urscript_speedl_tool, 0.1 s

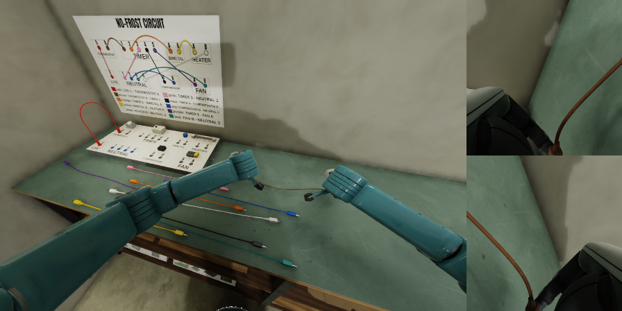R 363 465 327, 47 88 -5, 24 -8 97, 1, tips 15 35 124, 16 57 126, 6 44 63. L -22 465 428, -45 88 18, -23 8 -97, 0, tips 15 -36 124, 16 -58 126, 7 -45 63. Base. Camera 525, 0 66 75, 100 0 0

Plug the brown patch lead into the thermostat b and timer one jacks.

speedl(in_tool([0.059, -0.041, -0.116, -0.03, 0.66, 0.23]), a=5) # right
rq_move(255) # right
set_thumb([0.000, 0.000, 0.000]) # right
set_index([0.000, 0.000, 0.000]) # right
set_middle([0.000, 0.000, 0.000]) # right
speedl(in_tool([-0.080, 0.006, -0.057, 0.08, 0.60, -0.08]), a=5) # left
rq_move(253) # left
set_thumb([0.001, -0.012, -0.003]) # left
set_index([0.000, 0.000, 0.000]) # left
set_middle([0.000, 0.000, 0.000]) # left
set_base([0.000, 0.000, 0.00])
